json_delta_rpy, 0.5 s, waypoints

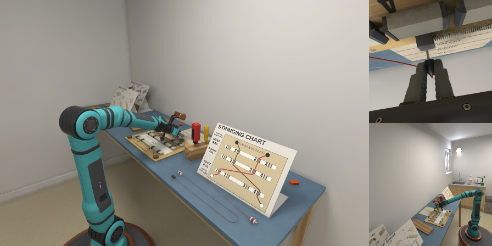R 715 12 66, 80 -21 -57, 25 97 0, 13. Base. Camera -344 -758 662, 76 54 -36, 58 -81 2

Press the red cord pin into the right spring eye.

{"arm": {"position": {"x": -1.2, "y": 0.1, "z": -18.2}, "rotation": {"roll": 0.1, "pitch": 0.1, "yaw": -0.1}, "grip": 0.00}, "base": {"forward": 0.1, "left": 0.1, "turn_left": 0.0}}
